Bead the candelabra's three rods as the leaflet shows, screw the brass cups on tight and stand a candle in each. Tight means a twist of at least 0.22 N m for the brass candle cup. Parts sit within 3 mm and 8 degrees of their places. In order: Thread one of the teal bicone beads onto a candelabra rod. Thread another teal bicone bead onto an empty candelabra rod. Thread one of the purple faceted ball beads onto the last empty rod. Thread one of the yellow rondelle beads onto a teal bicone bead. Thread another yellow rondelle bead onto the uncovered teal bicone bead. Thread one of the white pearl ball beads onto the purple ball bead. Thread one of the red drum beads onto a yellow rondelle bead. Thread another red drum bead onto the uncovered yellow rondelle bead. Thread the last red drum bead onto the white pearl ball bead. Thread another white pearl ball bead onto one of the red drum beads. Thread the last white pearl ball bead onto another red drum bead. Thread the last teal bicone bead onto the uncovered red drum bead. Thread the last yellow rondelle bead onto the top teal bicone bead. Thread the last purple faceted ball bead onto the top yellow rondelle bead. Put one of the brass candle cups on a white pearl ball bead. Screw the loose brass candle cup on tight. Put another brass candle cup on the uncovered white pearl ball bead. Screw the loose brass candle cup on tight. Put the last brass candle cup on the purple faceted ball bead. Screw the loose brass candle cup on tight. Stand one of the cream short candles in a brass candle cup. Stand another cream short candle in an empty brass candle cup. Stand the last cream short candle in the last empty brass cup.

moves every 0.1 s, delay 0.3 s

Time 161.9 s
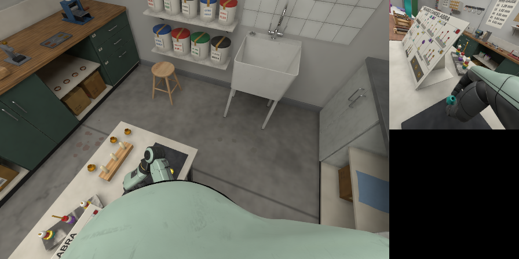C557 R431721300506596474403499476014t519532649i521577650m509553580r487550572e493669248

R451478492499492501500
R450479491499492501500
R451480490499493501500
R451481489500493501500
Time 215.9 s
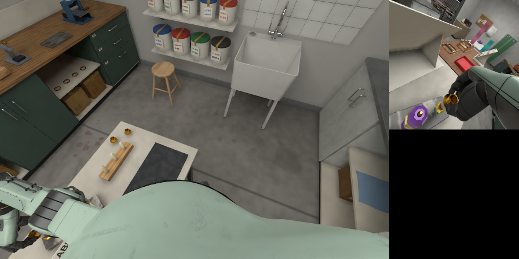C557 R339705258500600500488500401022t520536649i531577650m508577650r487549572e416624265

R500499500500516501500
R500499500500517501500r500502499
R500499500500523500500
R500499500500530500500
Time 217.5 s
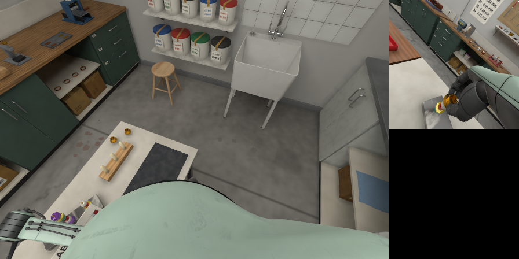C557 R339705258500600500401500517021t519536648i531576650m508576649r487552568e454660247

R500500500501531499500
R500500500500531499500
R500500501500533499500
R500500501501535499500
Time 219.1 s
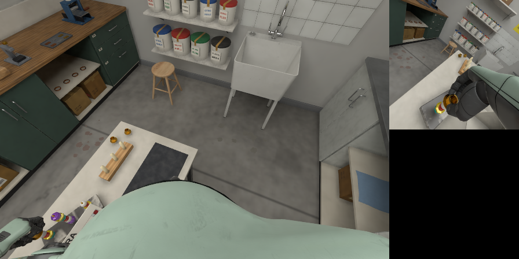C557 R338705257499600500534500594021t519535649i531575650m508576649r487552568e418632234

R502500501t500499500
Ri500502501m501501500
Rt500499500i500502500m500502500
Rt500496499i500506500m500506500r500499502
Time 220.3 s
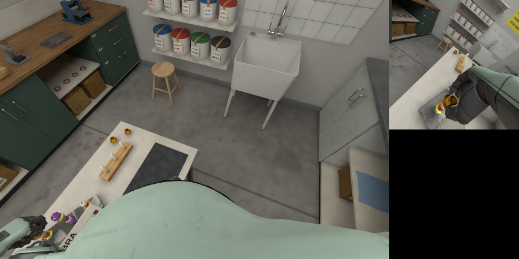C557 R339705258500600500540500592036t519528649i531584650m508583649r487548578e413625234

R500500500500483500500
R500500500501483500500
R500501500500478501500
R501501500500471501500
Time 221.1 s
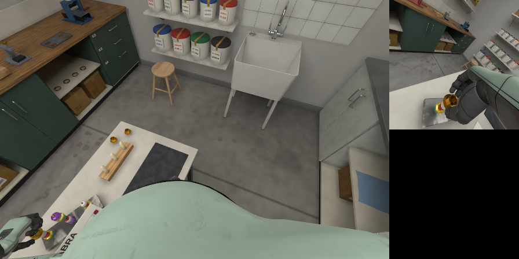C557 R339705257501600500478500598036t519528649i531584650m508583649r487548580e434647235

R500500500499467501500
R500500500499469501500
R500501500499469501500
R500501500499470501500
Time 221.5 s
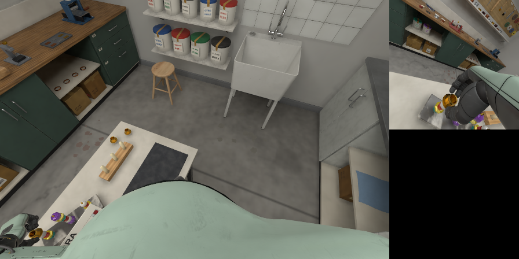C557 R339705257501600501430500572036t519528649i531584650m508583649r487548580e447656239

R500500501499471501500
R500500501499471500500
R500500500499471500500
R499500500499470500500
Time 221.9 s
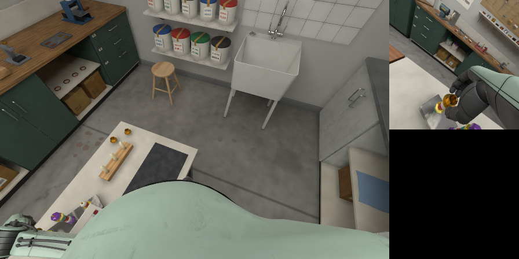C557 R339705257500600501405500532036t519528649i531584650m508583649r487548580e453660244

R500501500499470500500
R500500501499470500500
R500500501499469500500
R499500500499468499500
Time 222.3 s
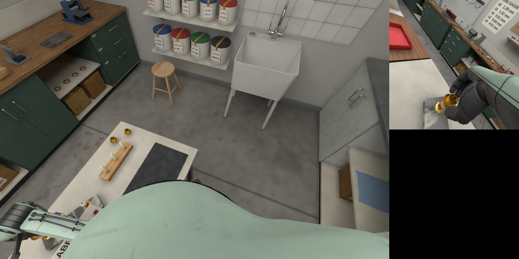C557 R339705257500600501401500486036t519528649i531584650m508583649r487548580e452659249

R500500500499467499500
R500499500499467499500
R500499500499467499500
R500499500499469499500t500502500i500496499m500499500
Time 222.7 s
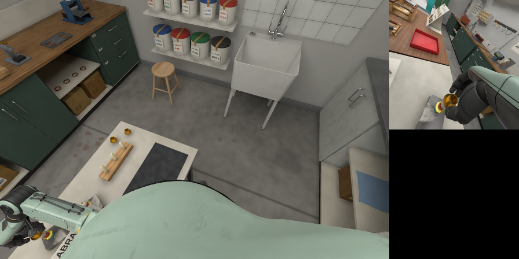C557 R339706258500600501419500441036t519528649i531584650m508583649r487548580e444654255

R500499500499476499500t500506500i500494499m500495500
R500499500499482499500t500509500i500495500m500492501
R500500500500484500500t500504500i500496500m500496500
R500499499500485500500t500504500i500496500m500496500
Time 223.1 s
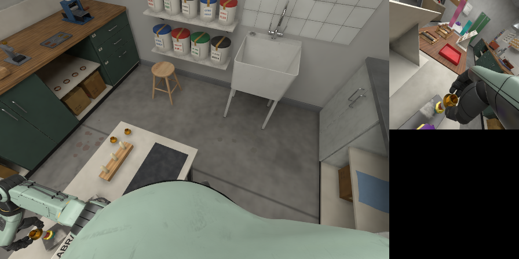C557 R339706258500600500456500410033t519529649i531581650m508583649r487548580e431643261

R500499499500485499500t500498500i500498500m500499500
R500500500500485499500t500504499m500498500r500500499
R500500500500490500500t500508498m500497499r500500497
Rt500511497i499497499m500496498r500500496
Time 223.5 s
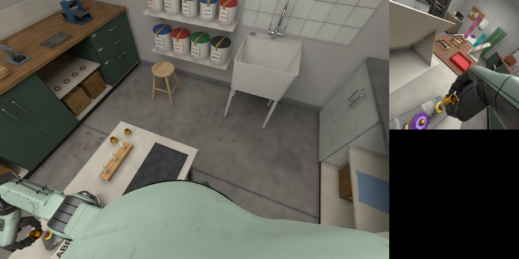C557 R338705257500600500479500402023t520534649i531577650m508577650r487548580e422633264

R501499500m500496498r500500496
Rt500511497i499496498m500495498r500500497
Rt500510498i500496499r500500497
R500499500500501500500r500500497
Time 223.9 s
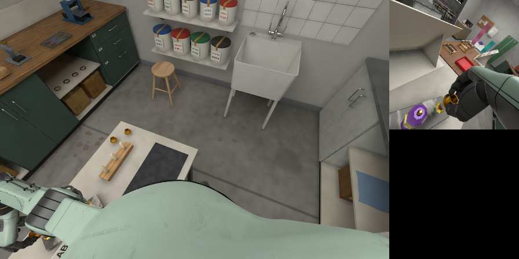C557 R339706257500600500491500400022t520535648i531577650m508576650r487549576e415623265

R500499500500506500500r500501497
R500499500500512500500i499496499r500501497
R501499500500515500500
R501499500500516500500r500501497
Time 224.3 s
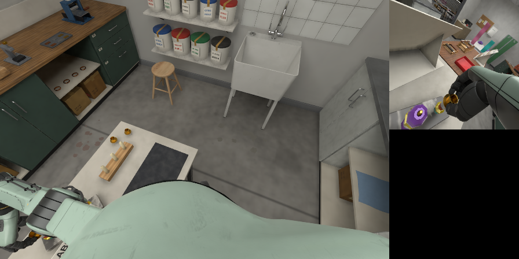C557 R339706258500600500489500401022t520535649i531577650m508576650r487549572e416624265

R500499500500516500500
R500499499500516500500
R500499500500521500500r499502499
R500499500500528501500
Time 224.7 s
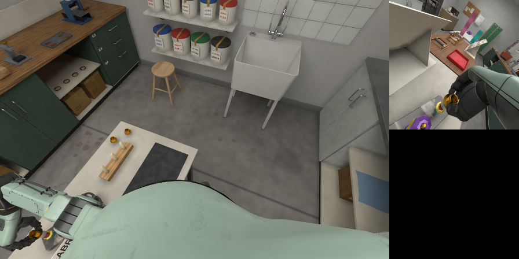C557 R339706258500600500466500406022t519536649i531576650m508576650r487550569e424635263

R501499499500531501500
R501499499500533500500
R500500500500533500500
R500500500501533500500
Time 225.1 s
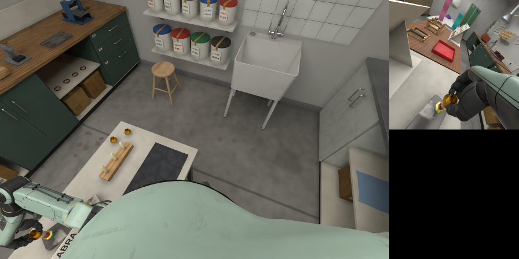C557 R339705258500600500430500428021t518536649i531576650m508576650r486552567e439649258

R500499500501532500500t503510498
R500500500500531501500
R500500500500530500500
R500499500501530500500
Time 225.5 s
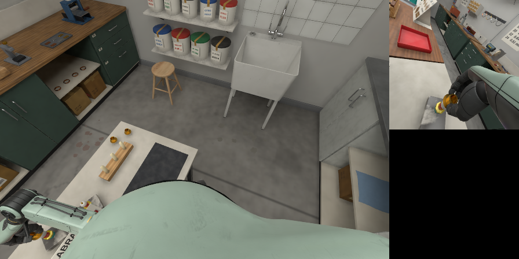C557 R339706258501600500406501466021t518536649i531576650m508576650r486552567e447656253

R500500500501529500500
R500500499501529500500
R500500499501529499500
R500500500500530499500
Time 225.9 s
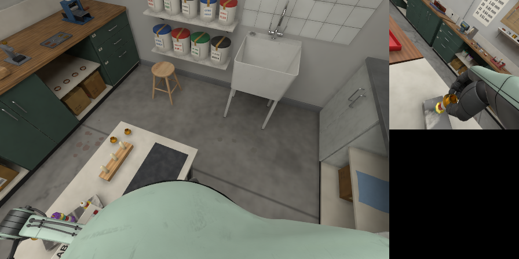C557 R339706258500600499401500512021t519536649i531576650m508576650r486552567e454659247

R500500500500531500500
R500500500501531499500
R500500500501532499500
R500500500501534499500
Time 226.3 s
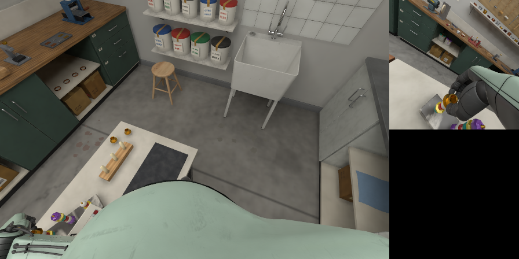C557 R339706257500600499416500555021t519536649i531576650m508575649r486552567e453659243

R500500500500535499500
R500500500500535498500
R500500501500535498500
R500500501501534498500
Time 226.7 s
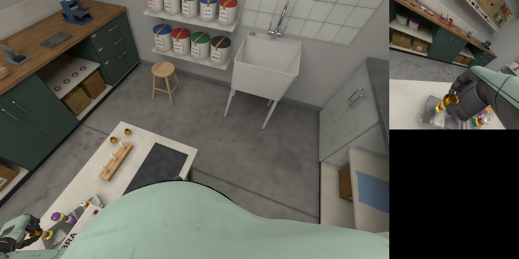C557 R339706257499600499460500592021t519536649i531576650m508575649r486552567e442653237

R500500501500527498500t503511497i499496499m500496499
R500500501500520499500
R501500501500518499500
R501500501499518499500
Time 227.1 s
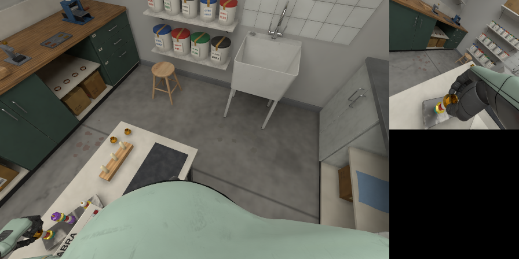C556 R339706257499600500504500600021t519536649i531576650m508575649r486552567e430644235

R500500501499517499500
R501500501500515498500t502507498i500497499m500497499
R501500501500509499500t501502500i500499500m500499500
R501500501499503499500t500499500i500501500m500501500
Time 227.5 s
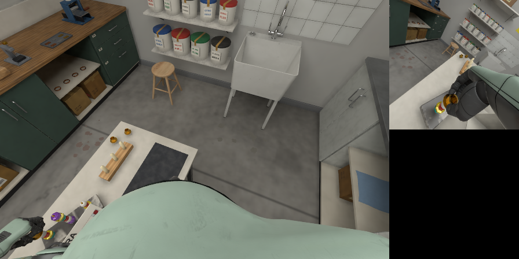C557 R338706257499600500531500595021t519536649i531576650m508575650r486552567e419633234

hold
Ri500502500m500501500
Rt501500500m500502500
Rt501497500i500504500m500504500
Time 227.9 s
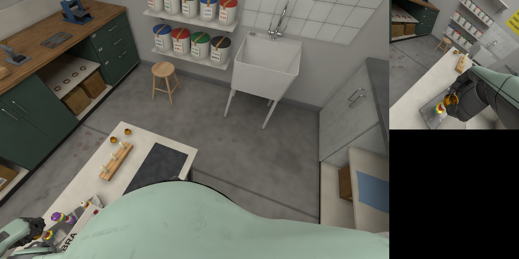C557 R338705257499600500541500591024t518534649i531577650m508576650r486552567e413625234

Rt501494500i500506500m500506500r500498504
Ri500504500m500505500r501497508
Rt500498500i500502500r501497508
Rr500499506
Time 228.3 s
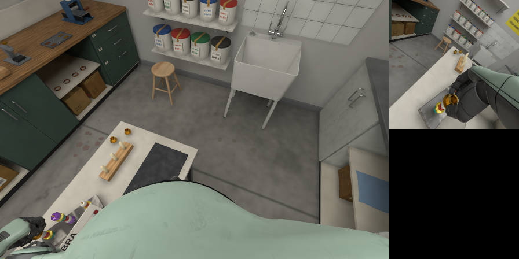C557 R339706257500600500541500591029t519532649i531580650m508580650r486552567e412624234

R500500500500498500500r500499505
R500500500500492500500
R501500500500486500500r500500502
R501500500500484500500
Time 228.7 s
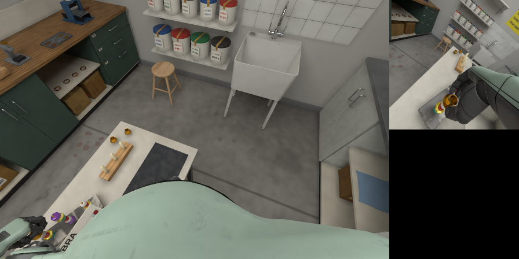C557 R339706257500600500541500591036t520528649i531583650m508583650r486549577e412624234

R501500500500483501500
R500500500500483501500
R500500501500481500500
R500500500500475500500
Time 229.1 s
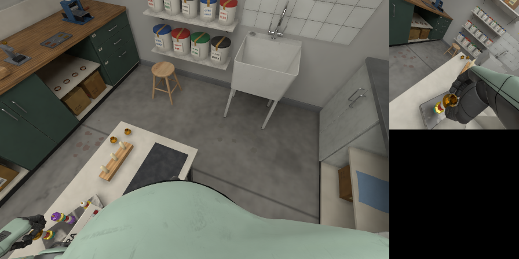C557 R339706257500600499521500598036t520528649i531583650m508583650r486548580e420634234

R501500500500469501500
R501500501500466501500
R501500501500465501500
R500500500500465501500
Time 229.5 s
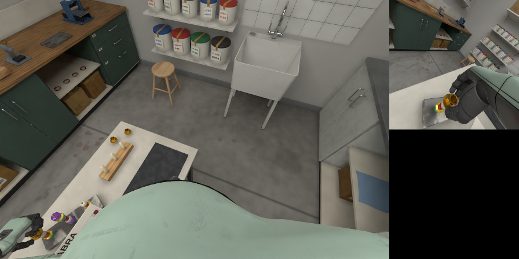C557 R339706257501600499479501598036t520528649i531583650m508583650r486548580e435648236

R500500500500466501500
R500500500500467501500
R500501501499468501500
R500500501499470501500
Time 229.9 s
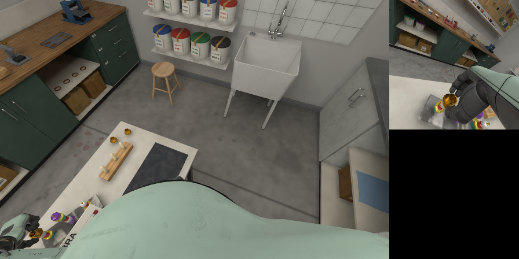C557 R339705257501600500437500577036t520528649i531583650m508584650r486548580e445655238

R500500500499471501500
R499500500499471500500
R499500500499471500500
R499500500499470500500
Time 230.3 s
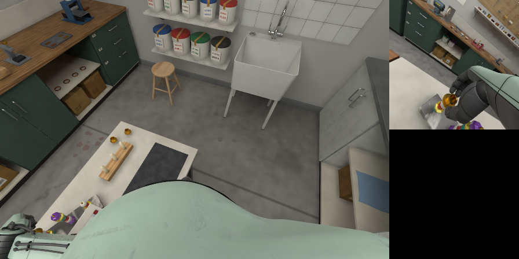C557 R339705258500600501408500539036t520528649i531583650m508584650r486548580e453659243

R500500501499470500500
R500500501499470500500
R500500500499469500500
R500500500498468500500
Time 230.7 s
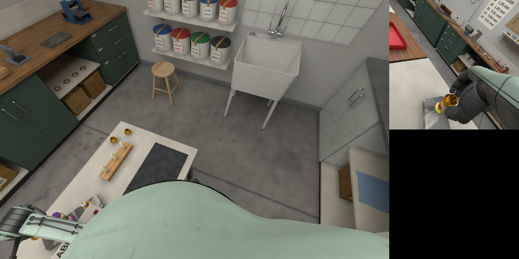C557 R339705258500600501400500493036t520528649i531583650m508584650r486548580e453659248

R499500500498468500500
R499500501499467499500
R500499500499467499500
R500499500499467499500t500501500
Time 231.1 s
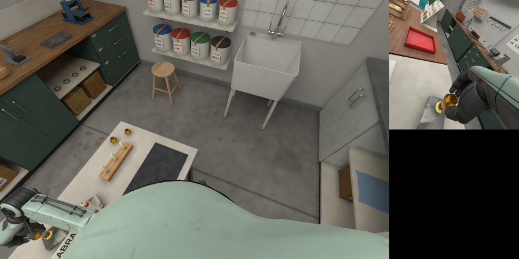C557 R339705258499600501415500447036t520528649i531583650m508584650r486548580e446655254

R500499500499472499500t500505500i500497500m500496500
R500498500499479500500t500506500i500493500m500492500
R500499500500483500500t500506500i500491500m500495500
R500499500500485499500t500505500i500495500m500495500
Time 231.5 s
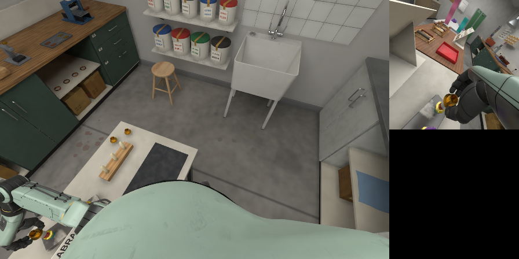C557 R339706258500600500451500413035t520529649i531583650m508583650r486548580e433644260

R500499500500485499500t500501500i500501500m500499500
R500500500500484500500t500504499i499498499m500498499
R500500500500487500500t500507498i499496499m500497499r500500497
R501499500m500497499r500500496
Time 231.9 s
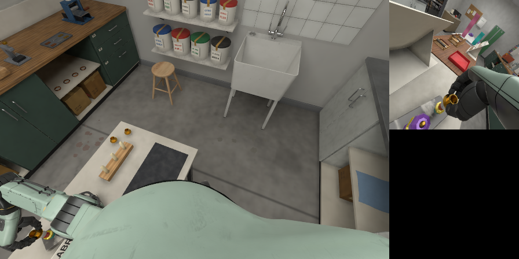C557 R339705258500600500479500402024t520534649i531577650m508577650r486548580e420631264

Rt499507498i500495499m500496499
Rr500500497
Rr500500497
hold
